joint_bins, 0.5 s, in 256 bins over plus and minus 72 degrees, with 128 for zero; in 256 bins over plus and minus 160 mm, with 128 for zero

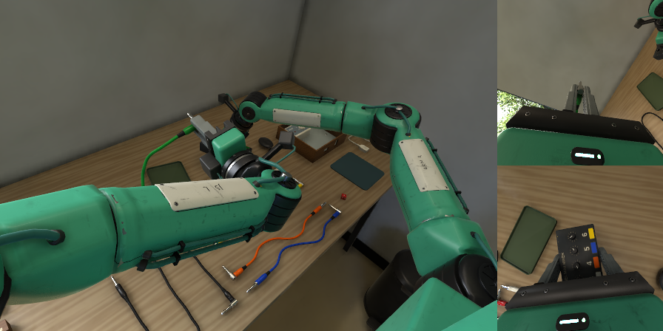R joints 100 54 -112 74 99 -50 4, 765 -441 91, 44 15 -88, 26 -97 -3, 72. L joints 124 -2 -105 109 28 -89 -141, 571 -170 398, 98 -20 1, -4 -25 -97, 12. Torso joints 521. Camera 224 149 735, 43 -61 -67, -75 -65 12

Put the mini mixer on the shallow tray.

147 117 124 134 122 95 204 143 128 128 128 128 128 128 128 0 128
